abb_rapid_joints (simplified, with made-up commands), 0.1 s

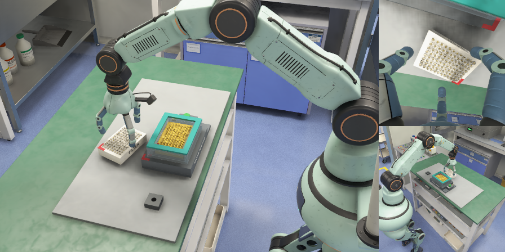R joints 0 41 73 0 57 -74, 595 -2 77, 0 0 -100, 29 96 0, 109, tips 0 -63 147, 54 31 146, -55 32 146. Torso joints 274. Base. Camera 137 881 901, 21 -74 -64, -96 -27 -1
MoveAbsJ [0.2,41.5,73.3,0.2,57.0,-73.7], v10, fine, tool0;
g_MoveTo 109.5;
Set_thumb [0.0,-62.6,147.0];
Set_index [54.2,31.3,146.4];
Set_middle [-54.5,31.5,146.4];
Set_torso [273.5];
Set_base [0.0,0.0,0.0];

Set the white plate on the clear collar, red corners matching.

MoveAbsJ [0.2,42.8,73.8,0.2,55.3,-73.3], v100, fine, tool0;
g_MoveTo 109.7;
Set_thumb [0.0,-62.8,146.9];
Set_index [54.4,31.6,147.1];
Set_middle [-54.1,31.6,147.2];
Set_base [-0.1,0.2,0.0];
